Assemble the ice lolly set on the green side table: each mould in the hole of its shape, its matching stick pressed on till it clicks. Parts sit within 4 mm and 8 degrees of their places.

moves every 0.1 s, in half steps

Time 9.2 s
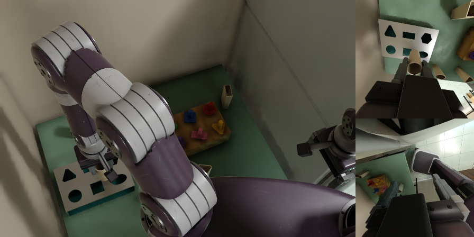C561 R597717339500600500537500407094e601592322 L461755349501600501592499539036e465628348

L407492436499492502500
Re501500498 L412496440499492502500e438500437
L433508456499494502500
L457520474499496502500
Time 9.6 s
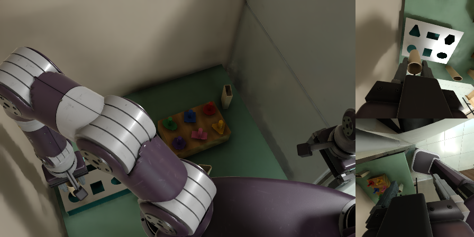C561 R597717339500600500537500407094e601592322 L445757338500600500590500544036e451629335

L479516490
L494504498500498500500
hold
hold
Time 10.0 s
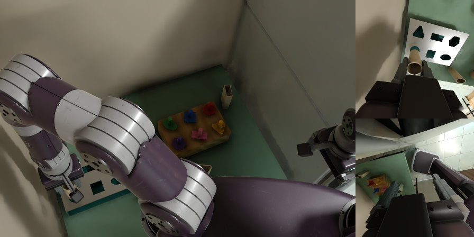C561 R597717339500600500537500407094e601592322 L443758337500600500590500545036e450631333

L501498498
hold
L503508500
L502526501
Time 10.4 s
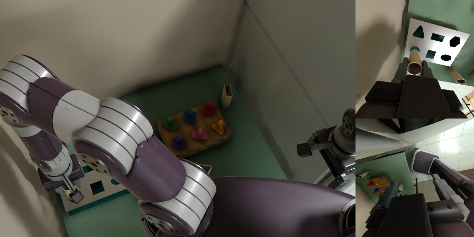C561 R597717339500600500537500407094e601592322 L443759337500600500589500545036e450632333

L500532500502500501500
L500526500
L500520500
L503518500
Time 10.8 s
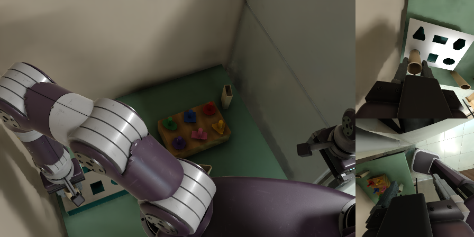C561 R597717339500600500537500407094e601592322 L443766338500600500589500545036e448638334

L503518500
L501518498
L501518498
L501518498
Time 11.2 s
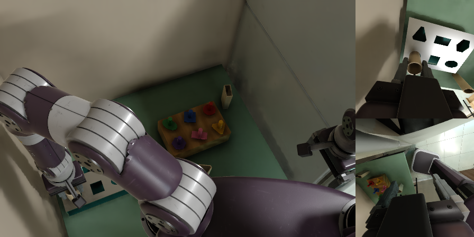C561 R597717339500600500537500407094e601592322 L443770338500600501589500545036e447642335

L503520500
L503520500
L501520498
L501518498
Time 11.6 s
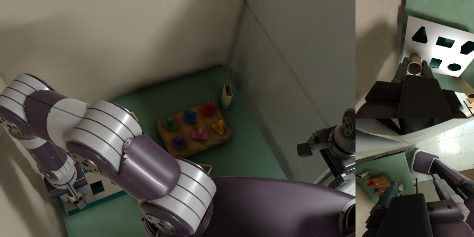C561 R597717339500600500537500407094e601592322 L443775338500600501589500545036e446647335

L501514498499500502510
L501506498499500502509
hold
hold
hold
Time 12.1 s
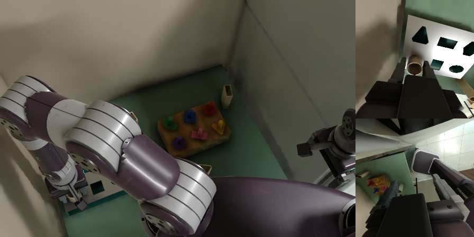C561 R597717339500600500537500407094e601592322 L443776338500600500589500545045e446649335

hold
hold
L502498501
hold
L503498500
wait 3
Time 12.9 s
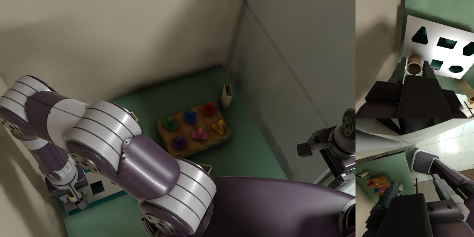C561 R597717339500600500537500407094e601592322 L443776338500600500589500545045e447649336

L503466500
L507438504
Re501500498 L535438524500502500500e523442525
L565458547501506498500
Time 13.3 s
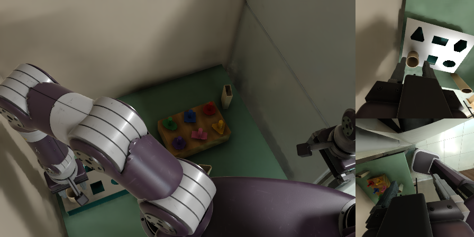C561 R597717339500600500537500407094e601592322 L445767340499600500590501544045e449640337

L581476562500508500500
L588490567500508500494
L589496568501508498500
L590498567501508498500
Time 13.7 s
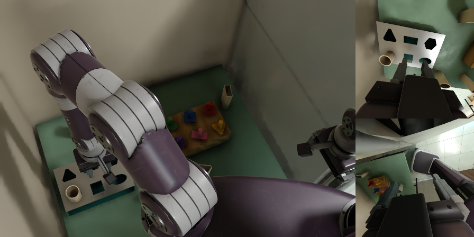C561 R597717339500600500537500407094e601592322 L461764352499600500592501540039e463637353

L590496567501508498500
L592496565501508498500
L590496567501508498500
L589498565501508498500
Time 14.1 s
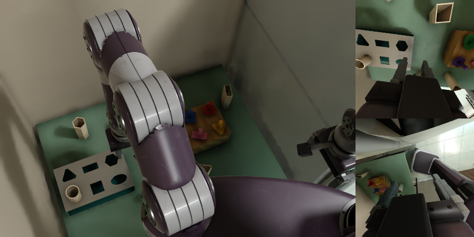C561 R597717339500600500537500407094e601592322 L482764368499600500594501534039e483637366

L588498567501508498500
L588498567500508497500
L588496570501508498500
L588496570500508500500
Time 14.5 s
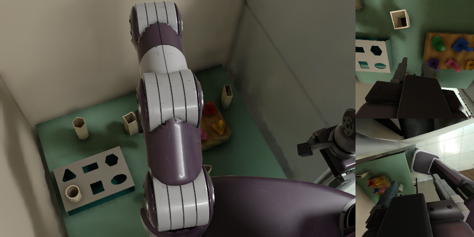C561 R597717339500600500537500407094e601592322 L498764380500600500595500530039e501637373

Re501500498 L589496571500508500500e580510505
L589496571503508500500
L590496567501508498500
L591496569501508498500
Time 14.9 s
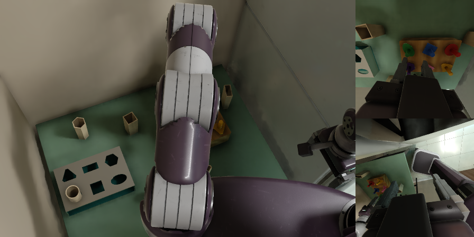C561 R597717339500600500537500407094e601592322 L519764396499600500597501524039e517640374

L589498568501508498500
L589498568501508498500
L589496568501508498500
L589496568501508498500
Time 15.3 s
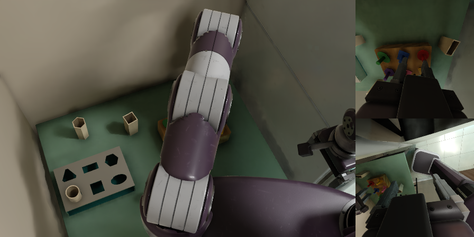C561 R597717339500600500537500407094e601592322 L537763411499600500598501518039e529646375

L588498567501508498500
L584504564501508498500
L566512552501506498500
L547520535501504498500
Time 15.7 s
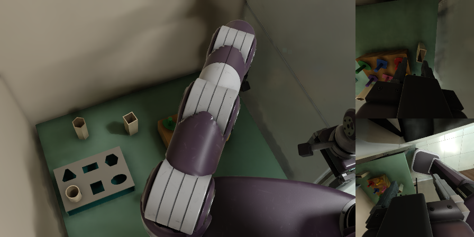C561 R597717339500600500537500407094e601592322 L554765424499600499599501513039e537659376

L524514518
hold
hold
hold
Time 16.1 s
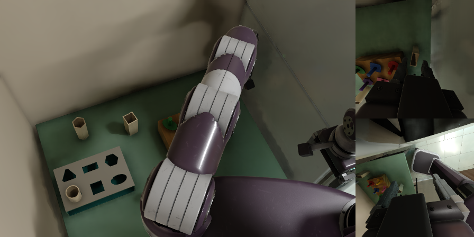C561 R597717339500600500537500407094e601592322 L557766426500600500599500512039e538665376

hold
hold
L498500499
L497500497
hold
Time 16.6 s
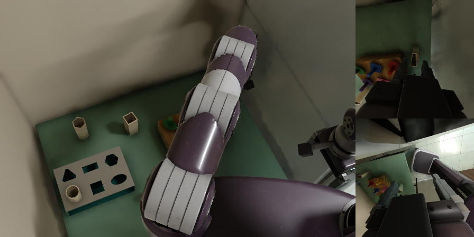C561 R597717339500600500537500407094e601592322 L557767426500600500599500512039e538665376

hold
L500498497
hold
L500510497
L500534497
L500548500
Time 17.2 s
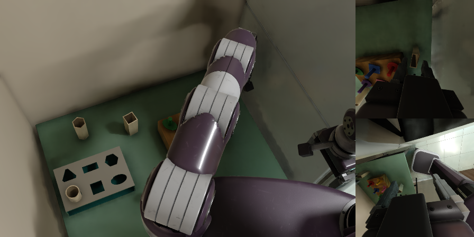C561 R597717339500600500537500407094e601592322 L557770426500600500599500512039e538668376

L500546500
L498532499
L500514497
hold
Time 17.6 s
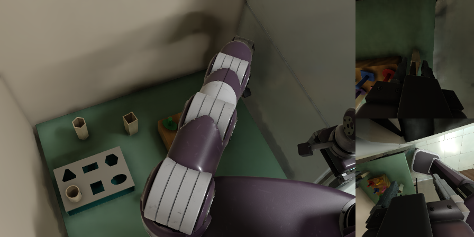C561 R597717339500600500537500407094e601592322 L557777426500600500599500512039e537677375

hold
L498498499501500498471
hold
hold
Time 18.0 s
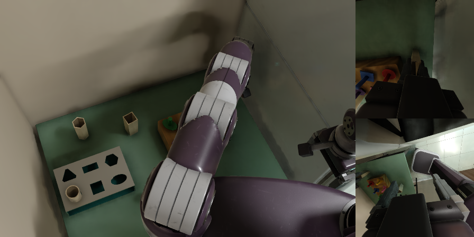C561 R597717339500600500537500407094e601592322 L557777426500600500599500512020e537677375

hold
L500480497500496500500
L498450496500488500500
L495418496500478500500
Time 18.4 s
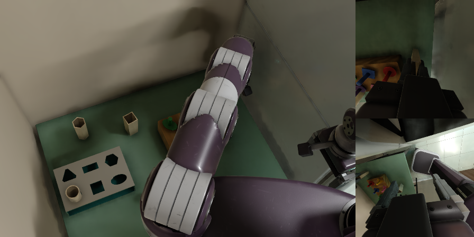C561 R597717339500600500537500407094e601592322 L557775426501600500599499514020e538671375

L489398491499468502500
L476392482499462502500
L461396472499460502500
L443416462497460500500
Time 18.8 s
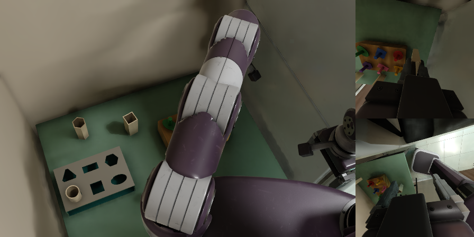C561 R597717339500600500537500407094e601592322 L552752423500600502591499540020e536646375

L425444449497460500500
L410470442497460500500
L406488438499460502500
L404498437499460502500
